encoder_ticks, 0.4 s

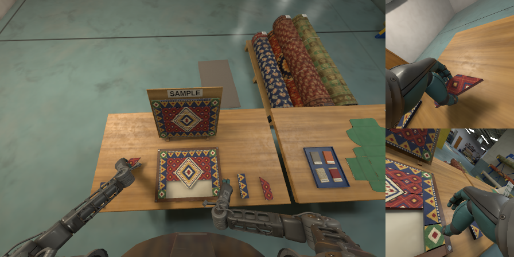R joints 0 41 -89 108 -35 -93 128, 167 -179 861, 10 -5 -99, 83 -54 11, 56, tips 15 11 125, 24 82 125, 6 82 125, -10 40 66. L joints -23 50 -29 104 -15 -65 111, 301 419 862, 3 4 -100, -59 -80 -5, 45, tips 15 -17 124, 23 -76 125, 7 -76 126, -10 -41 57. Torso joints 599. Base. Head 0 69. Camera 216 0 1737, 36 0 -93, 0 -100 0
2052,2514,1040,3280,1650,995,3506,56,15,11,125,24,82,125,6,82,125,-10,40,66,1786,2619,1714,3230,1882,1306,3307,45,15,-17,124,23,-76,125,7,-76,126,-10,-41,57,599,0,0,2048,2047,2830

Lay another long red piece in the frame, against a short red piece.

2002,2674,1144,3331,1792,1030,3682,55,15,11,125,23,83,125,6,83,125,-10,41,66,1750,2575,1590,3296,1661,1301,3287,30,16,-31,122,23,-68,124,6,-70,124,-10,-42,57,598,0,0,2048,2047,2830
